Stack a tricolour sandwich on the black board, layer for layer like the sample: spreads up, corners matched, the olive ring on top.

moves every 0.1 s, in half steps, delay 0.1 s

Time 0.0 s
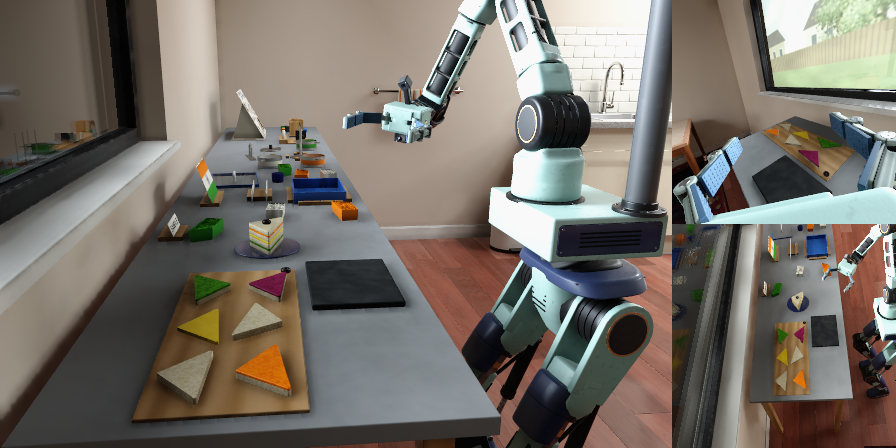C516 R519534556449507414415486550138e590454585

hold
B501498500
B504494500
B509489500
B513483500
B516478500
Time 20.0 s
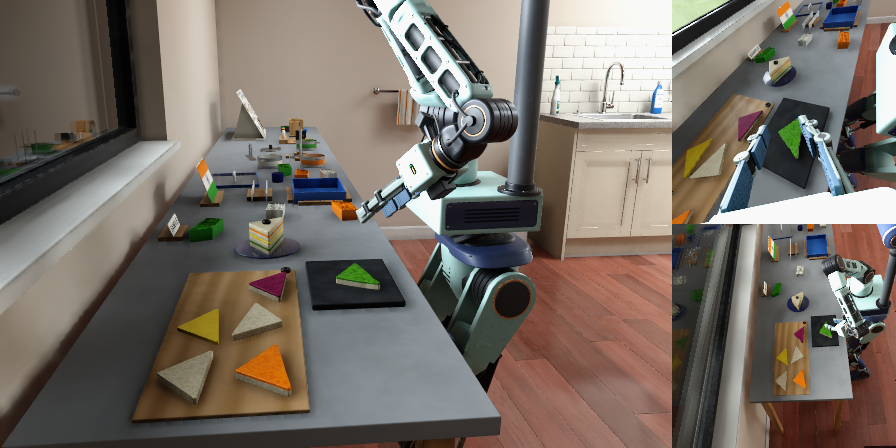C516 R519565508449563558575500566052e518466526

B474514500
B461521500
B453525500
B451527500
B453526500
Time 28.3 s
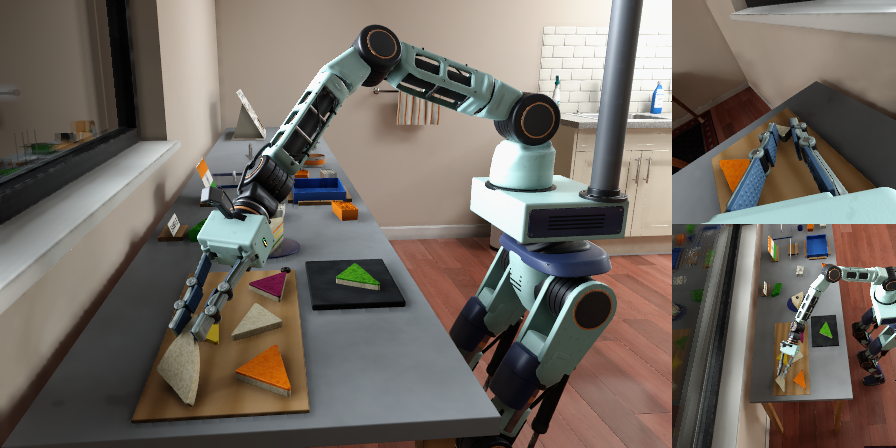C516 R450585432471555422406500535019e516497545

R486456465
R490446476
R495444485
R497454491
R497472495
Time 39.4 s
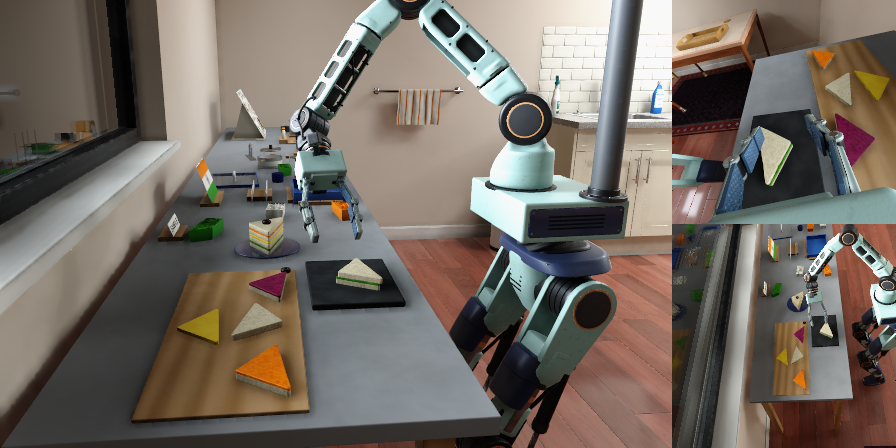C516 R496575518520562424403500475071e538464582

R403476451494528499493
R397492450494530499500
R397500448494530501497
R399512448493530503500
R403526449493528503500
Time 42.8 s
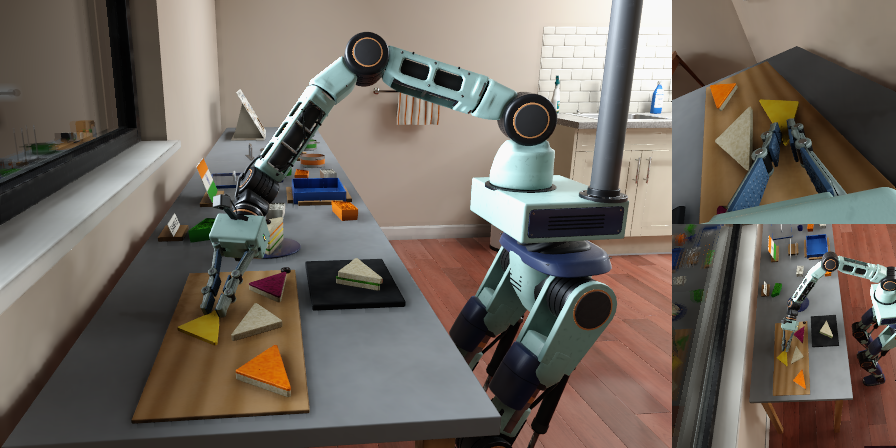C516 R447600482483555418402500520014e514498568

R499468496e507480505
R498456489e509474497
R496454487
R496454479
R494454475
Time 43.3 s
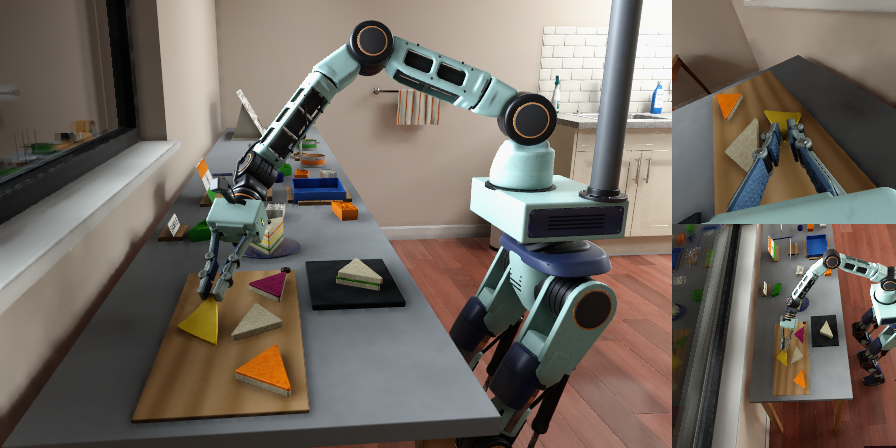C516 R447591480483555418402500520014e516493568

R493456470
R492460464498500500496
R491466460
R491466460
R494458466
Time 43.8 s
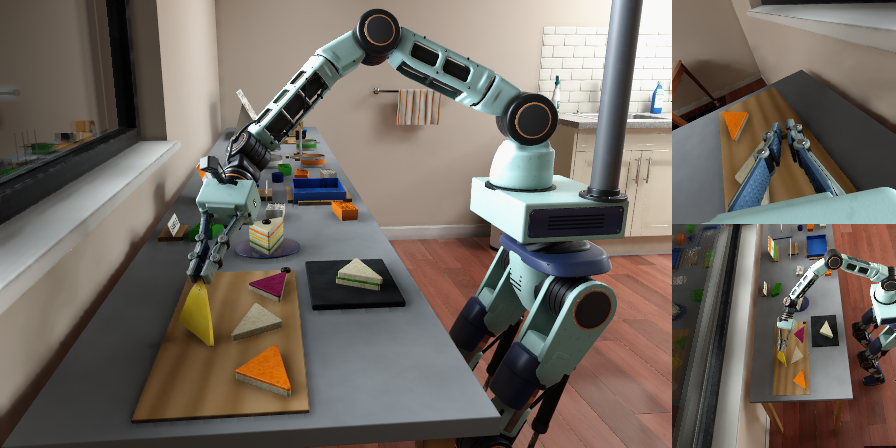C516 R445580471484554418402500520010e518488561

R496450477
R496448487
R497456491
R499472494
hold
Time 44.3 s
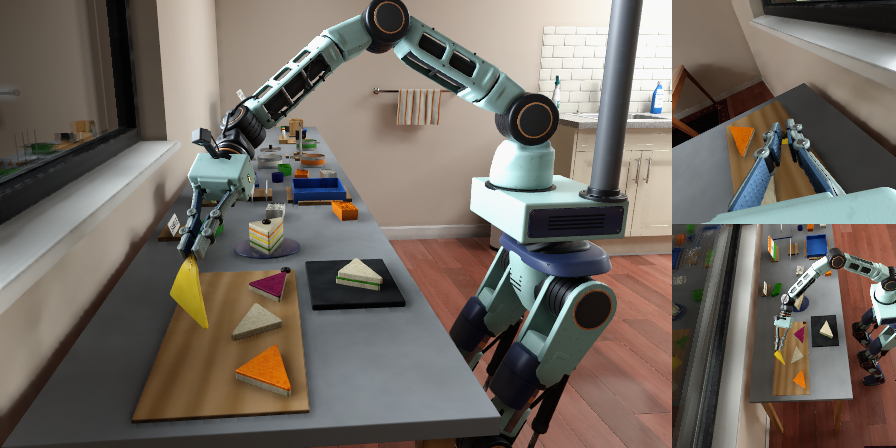C516 R444567466483554418402500520010e521482557

hold
hold
hold
hold
hold
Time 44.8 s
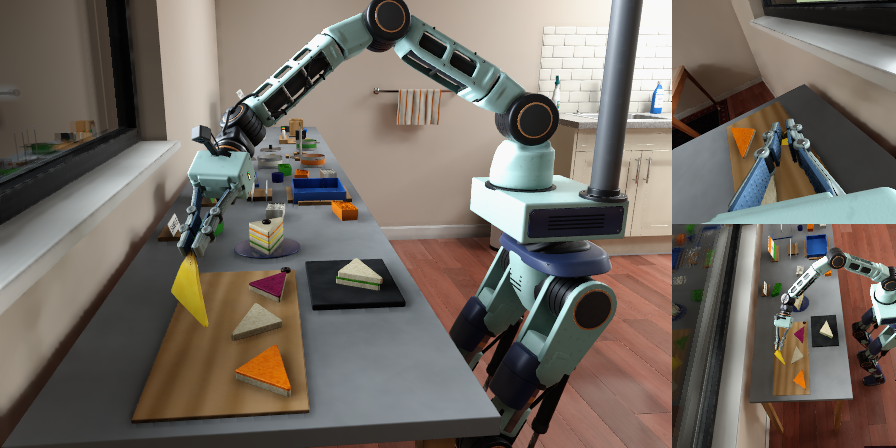C516 R444567465484554418402500520010e522481556

hold
hold
hold
hold
hold
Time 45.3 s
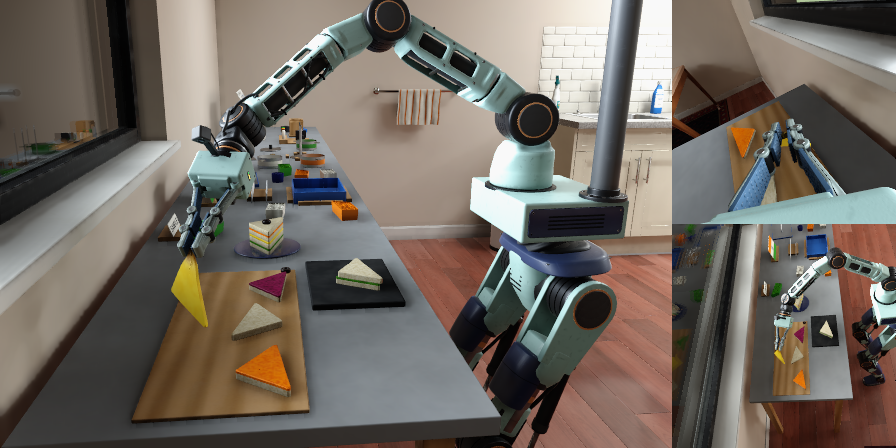C516 R444567465484554418402500520010e522481556

R518480513502498500500
R540460525502496500500
R563448537502494500500
R578450544502492498500
R586460552502490498500e556436538
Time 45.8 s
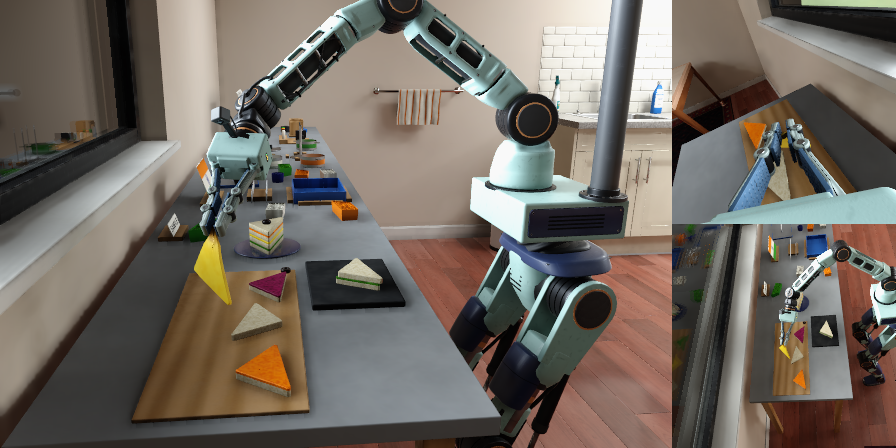C516 R454559472486555418401499517010e528472560

R594472553502488498500
R598486554504486499500
R597492551504486499500
R599496552505486497500
R598500554505484497500
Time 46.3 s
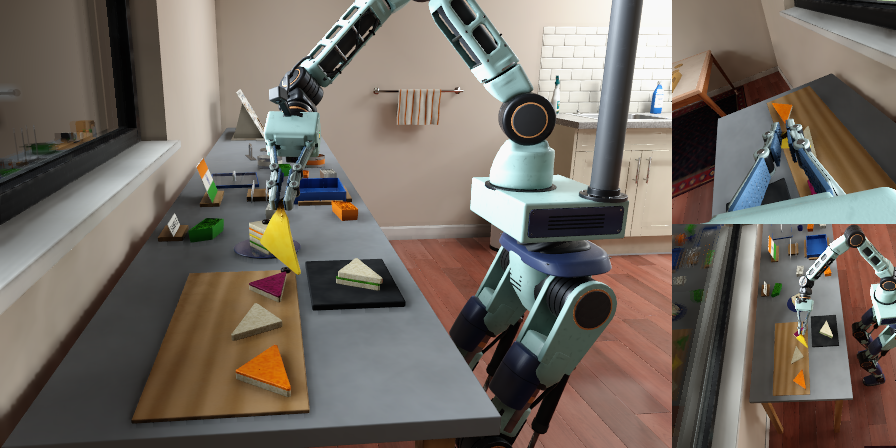C516 R479553486494558419400499507010e544456568

R598502556504482499500
R596506557504482499500
R591514559504482499500
R585524559506480499500
R567532548506482499500
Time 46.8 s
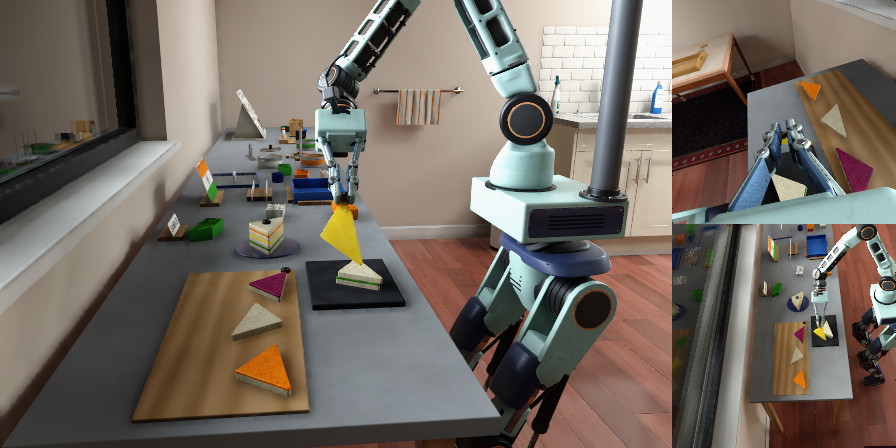C516 R505555502506561421400499492010e558448572

R543534534504488499500
R522522516
R507508505500496498500
hold
R498500500
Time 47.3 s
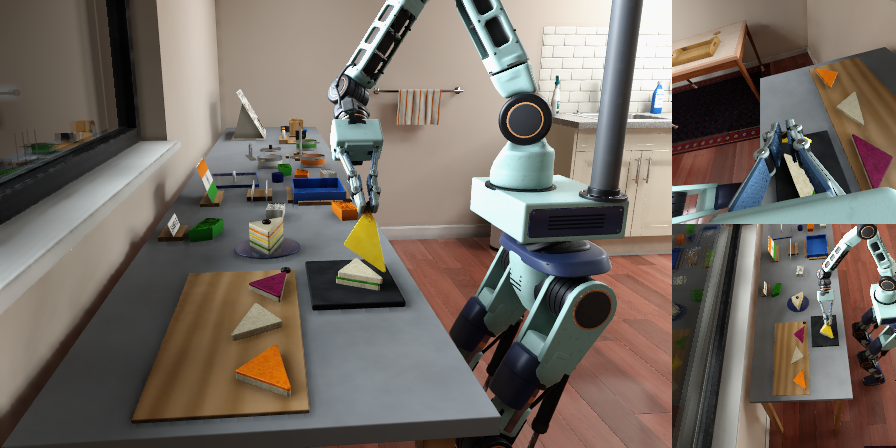C516 R513560508512563423401500484010e559448573

hold
hold
hold
hold
hold
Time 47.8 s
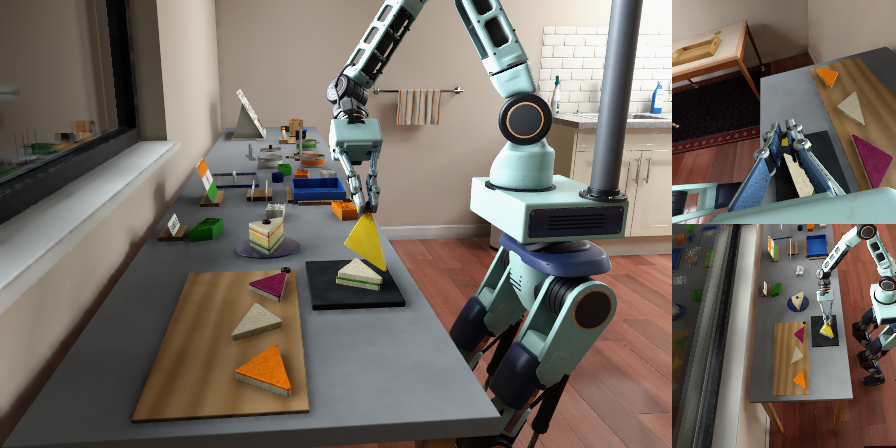C516 R513560508512563423401500484010e559448573

hold
hold
hold
hold
hold
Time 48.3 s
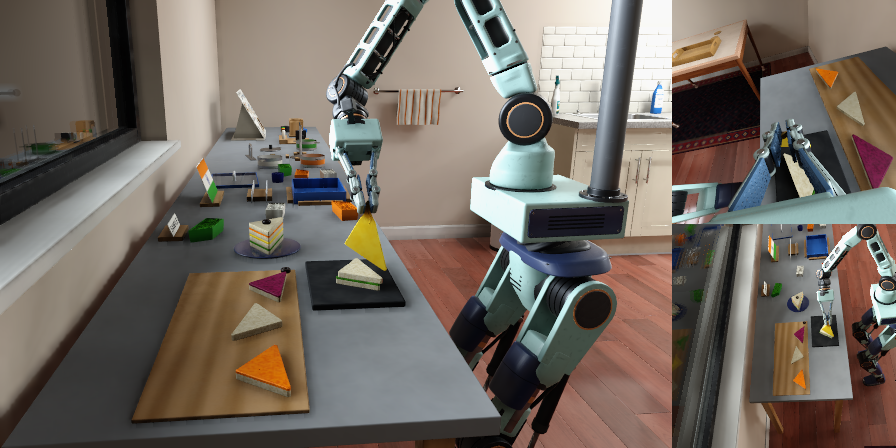C516 R513560508512563423401500484010e559448573

hold
hold
hold
hold
hold
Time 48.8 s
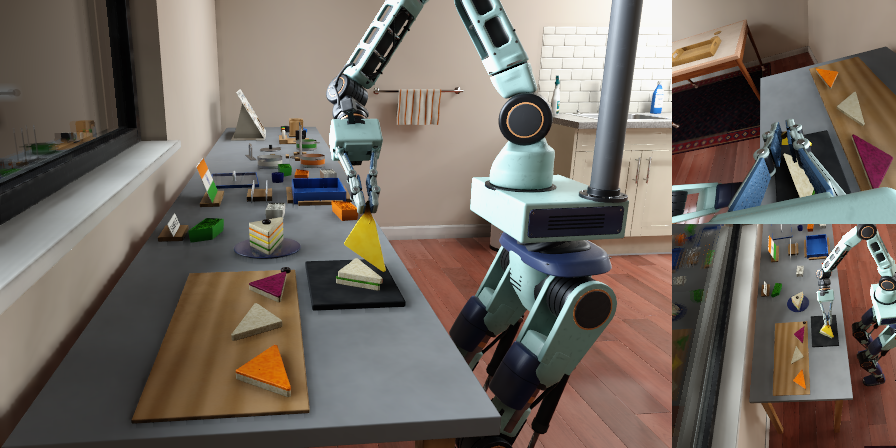C516 R513560508512563423401500484010e559448573

hold
hold
hold
hold
hold
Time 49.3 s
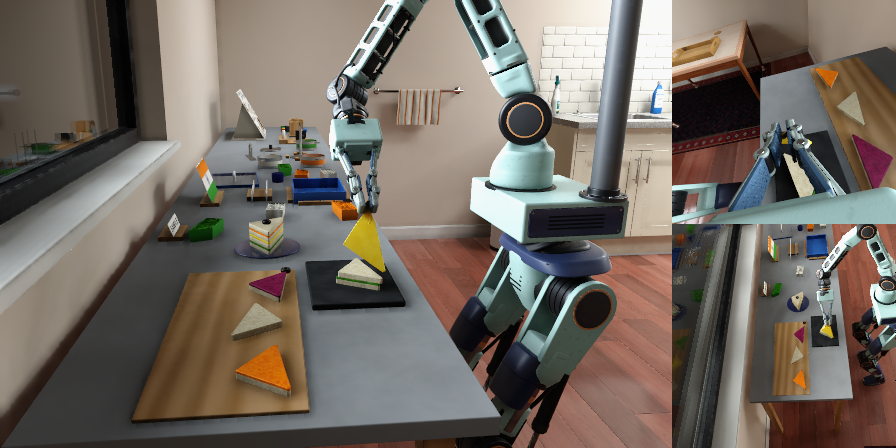C516 R513560508512563423401500484010e559448573

hold
hold
hold
hold
R498524500500506500500
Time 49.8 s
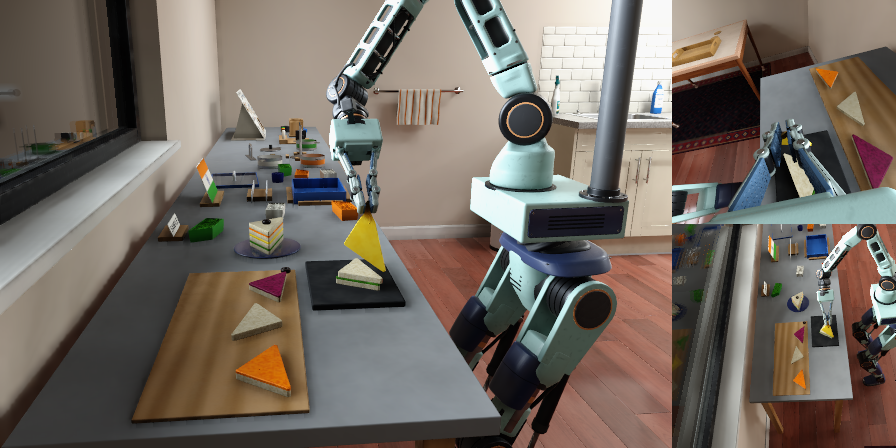C516 R513560508512563423401500484010e559448573

R494544501500510500500
R491546515500508500500
R493536531500506500500
R494526548
R495522554
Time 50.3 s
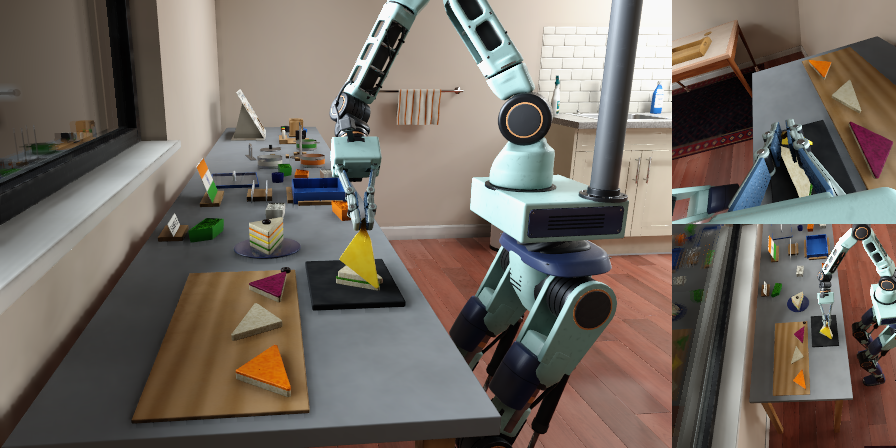C516 R511570512508562422400500490010e553452577

R496524556502500500500
R495530554
R496536548
R496540544e477528537
R498542536e476530534
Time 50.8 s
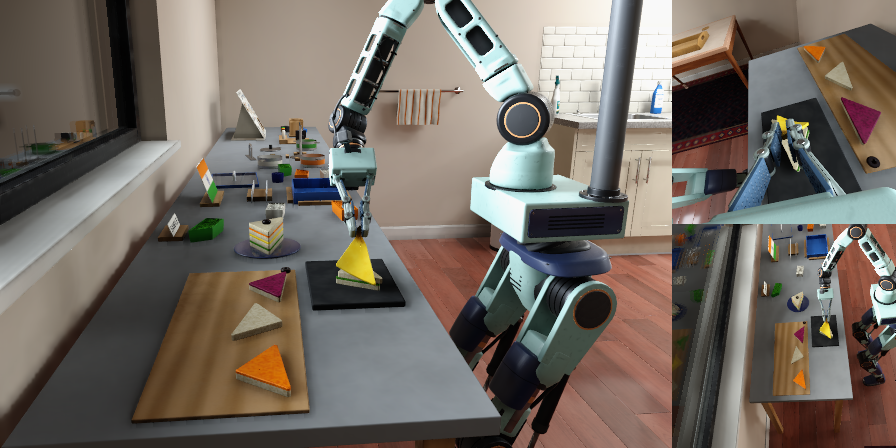C516 R510578527507563423400500491010e548456584

R497542528
R499540520
R500536514
R500530510
R499524506
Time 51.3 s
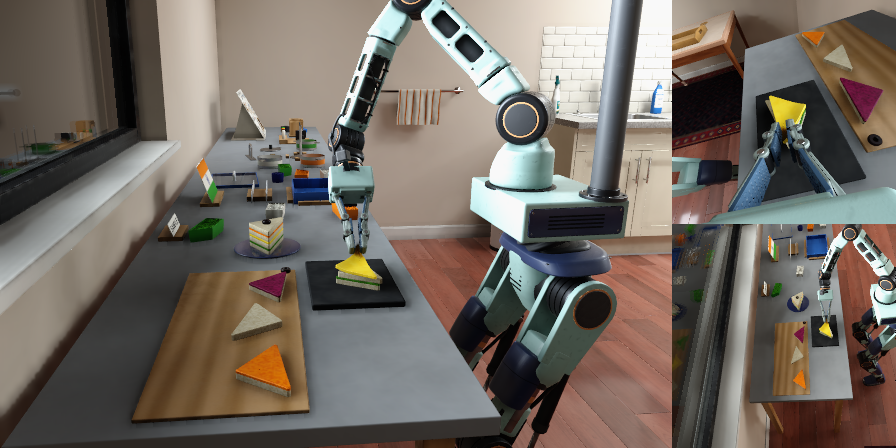C516 R509589533507563423400500491010e542464591

R499514504
hold
hold
R500500498
hold
R494500499500494500500
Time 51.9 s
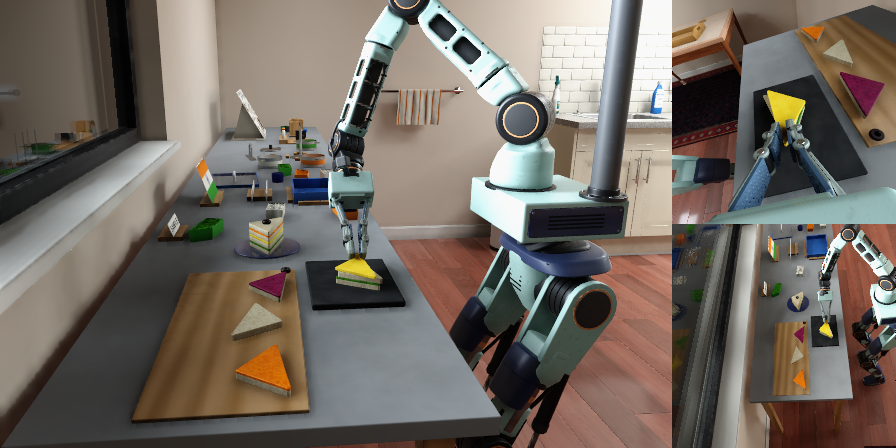C516 R509591534507563423400500491010e540467593

R488500500500488500500
R486500500500486500500
R486500498500486500500
R488500500500486500500
R490502500500488500500
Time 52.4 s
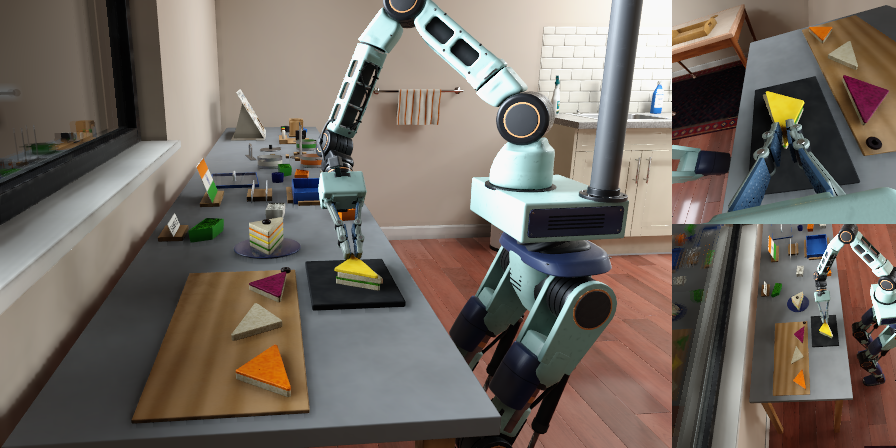C516 R506591533515563424402500481010e537469591

hold
R498500502
R500498500500500500500
hold
R500500500500500500540
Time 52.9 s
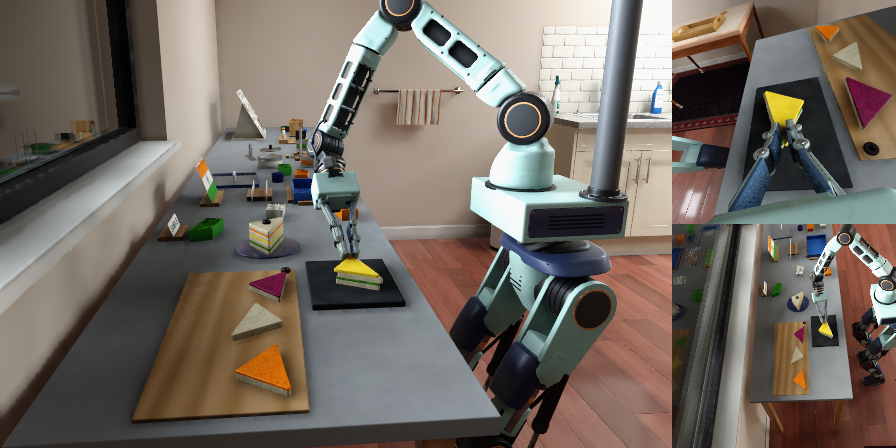C516 R505591533519563425403500476010e535470590

R500500500500500500540
R500500500500500500540
R500500500500500500540
R500500500500500500540
R500500500500500500540
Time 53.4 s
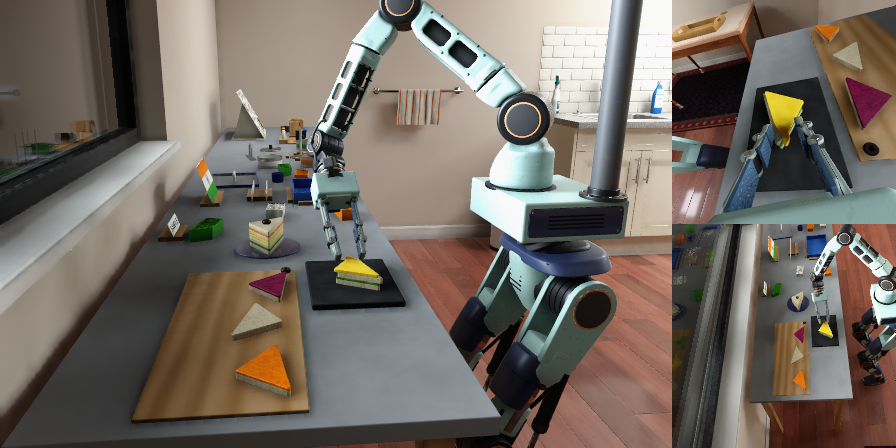C516 R505591533519563425403500476045e535470590

R500500500500500500536
hold
hold
hold
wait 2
R501502482500496500500
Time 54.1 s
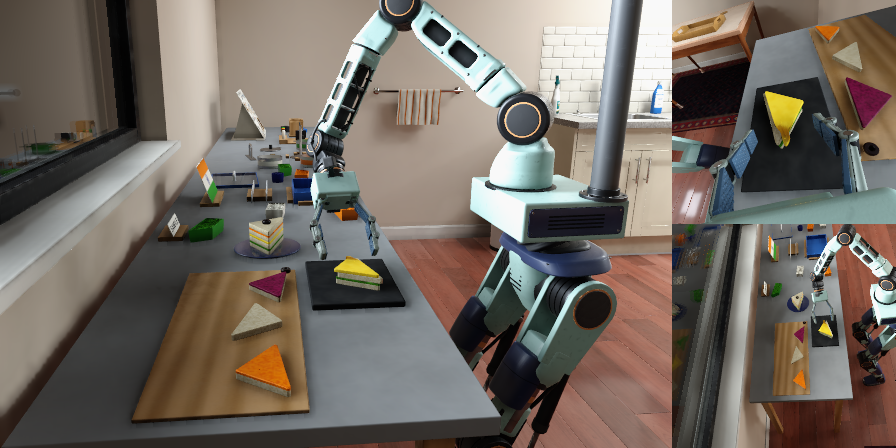C516 R505591533519563425403500476096e535470590

R504504464500492500500
R506506456500490500500
R505510460500490500500
R504516464500492500500
R504520468500494500500
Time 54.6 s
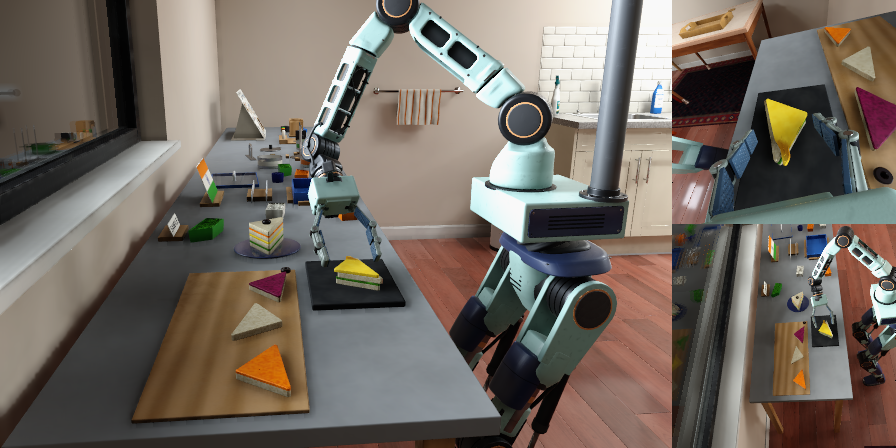C516 R506593525524563426405500469096e532472585

R503520472500496500500
R504520478500496500488
hold
R498500500500500500481
R497496504
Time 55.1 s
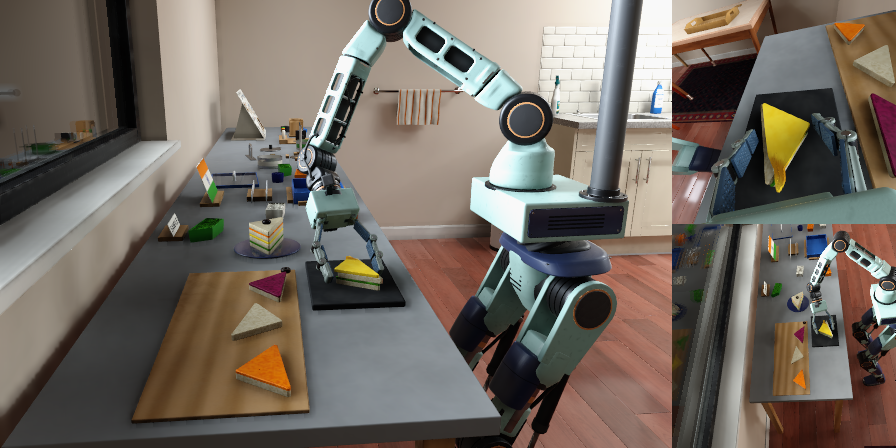C516 R507598518528563427406500465088e528476583

R499498504500500500495
R499500504
R497500504500500500496
R497498504
hold
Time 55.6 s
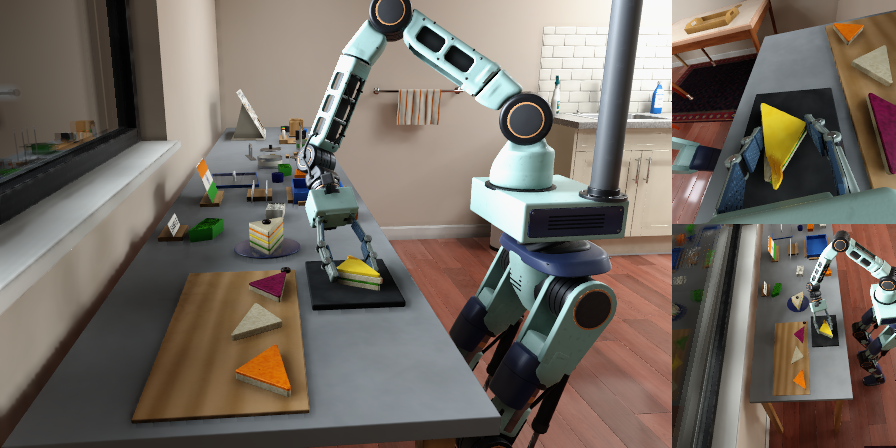C516 R507597519528563427406500465067e528476583

R500500502
hold
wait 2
R500500500500500500512
hold
hold
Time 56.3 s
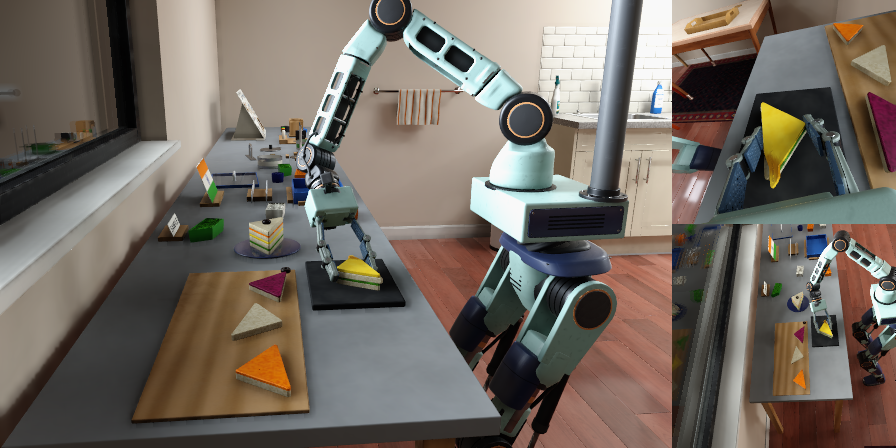C516 R506597520528563427406500465069e528476583

hold
hold
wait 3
R497476506
R496450510
R496430499500504500500
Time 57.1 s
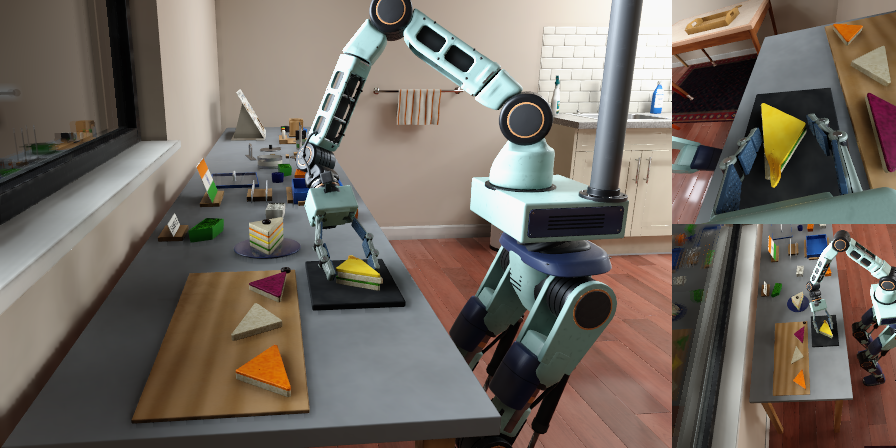C516 R506595520528563427406500465079e529474583

R496422477498508500495
R496424451498510500500
R496432432496512499490
R494450418496516499500
R489466409494520499496
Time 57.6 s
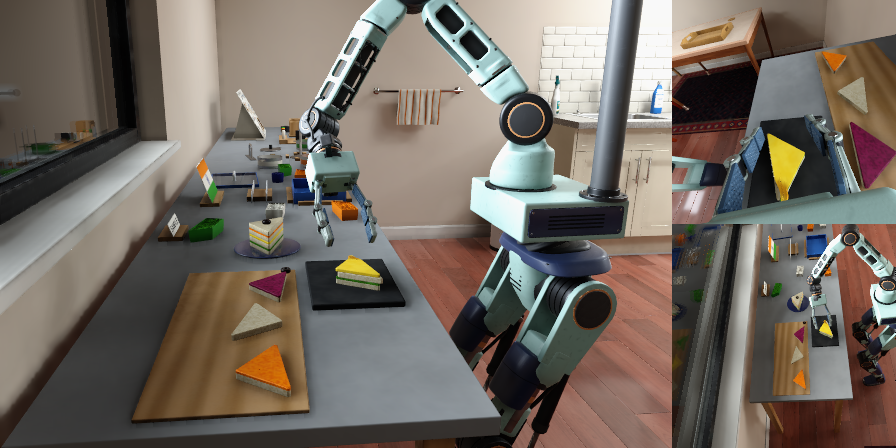C516 R505576512522562425404500472069e540461578

R480482405494522499500
R470492403494522499495
R462498406496522501500
R455502409496522501500
R448506412494520501500
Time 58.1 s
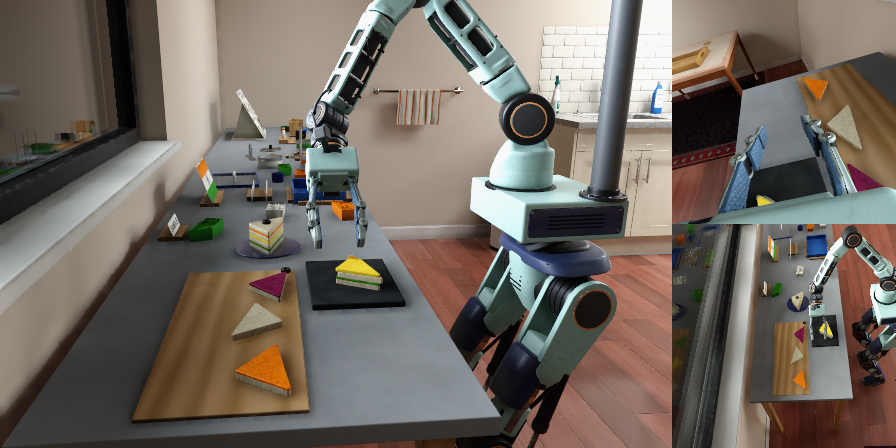C516 R499570486507559420400500491060e541459570

R444512413494518501500
R443524419496518501500
R447536422498518502497
R452550429498516502500
R456558438498512502500
